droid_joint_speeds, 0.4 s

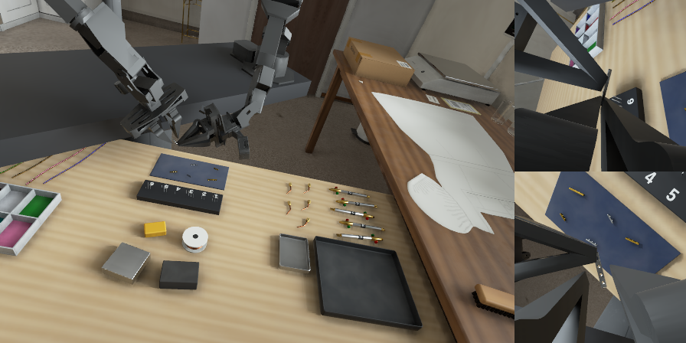R joints 53 22 112 34 29 -160, 287 -71 128, -1 45 -90, 10 -89 -44, 17. L joints 50 45 97 108 47 -32, 309 -52 116, -15 -91 -39, -24 42 -87, 2. Camera 820 -384 558, -49 61 -63, 65 73 21

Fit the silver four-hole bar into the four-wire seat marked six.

[0.00, 0.03, -0.01, 0.01, 0.00, 0.00, 0.74, 0.00, 0.00, 0.00, 0.00, 0.00, 0.00, 1.00]
